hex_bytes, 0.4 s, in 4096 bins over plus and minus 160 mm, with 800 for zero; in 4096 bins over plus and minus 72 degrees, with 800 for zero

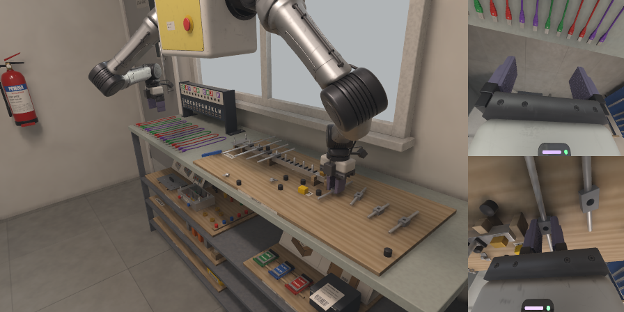R 297 499 896, 0 100 0, 58 0 -81, 19. L -404 346 1522, 0 100 0, 60 0 -80, 94. Base. Camera 1337, -2 38 92, 100 6 0

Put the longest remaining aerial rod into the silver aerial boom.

812627550800800800FFF800800800800800800000800800800
